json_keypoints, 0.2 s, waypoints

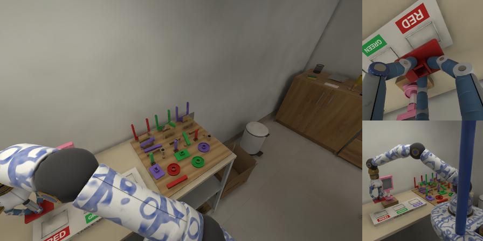R 492 389 1026, 0 0 -100, 87 49 0, 20, tips 0 -19 146, 15 8 146, -16 8 146. Base. Camera 9 102 1618, 62 -45 -65, -59 -81 0
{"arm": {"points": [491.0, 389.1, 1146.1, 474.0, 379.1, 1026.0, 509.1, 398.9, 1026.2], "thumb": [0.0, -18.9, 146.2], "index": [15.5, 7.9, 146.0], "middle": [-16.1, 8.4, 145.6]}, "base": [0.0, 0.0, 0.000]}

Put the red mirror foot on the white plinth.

{"arm": {"points": [490.9, 389.0, 1141.4, 480.6, 382.8, 1021.3, 502.7, 395.3, 1021.5], "thumb": [-1.0, -9.2, 142.2], "index": [11.1, 3.8, 143.7], "middle": [-9.2, 0.5, 141.7]}, "base": [0.0, -0.2, 0.000]}
